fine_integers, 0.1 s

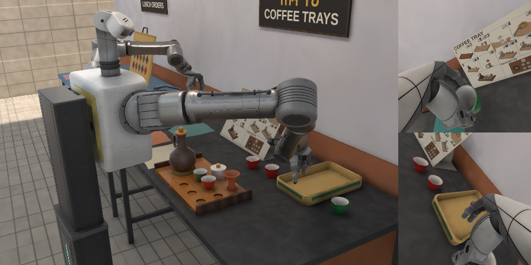R 630 -278 139, 1 -1 -100, 89 46 0, 75, tips 11 5 134, 26 97 136, 7 97 135, -11 44 71. L 638 427 304, 1 0 -100, -98 -21 -1, 49, tips 13 -17 134, 25 -82 135, 6 -82 136, -11 -47 60. Base. Camera -377 -1197 828, 50 79 -36, 84 -55 -4
63043,-27789,13874,16247,26770,-50,7528,1116,519,13389,2595,9657,13557,715,9676,13508,-1073,4362,7097,63835,42653,30351,-24451,19678,-85,4916,1302,-1674,13409,2533,-8170,13520,617,-8249,13575,-1072,-4704,6011,0,0,0

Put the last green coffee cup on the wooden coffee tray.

65866,-31772,13676,15150,27410,-58,7579,1128,497,13390,2593,9598,13554,713,9681,13504,-1071,4362,7106,63833,42657,30354,-24449,19677,-71,3462,1452,-2579,13313,2522,-7651,13439,606,-7768,13499,-1071,-4712,6013,-3,24,0
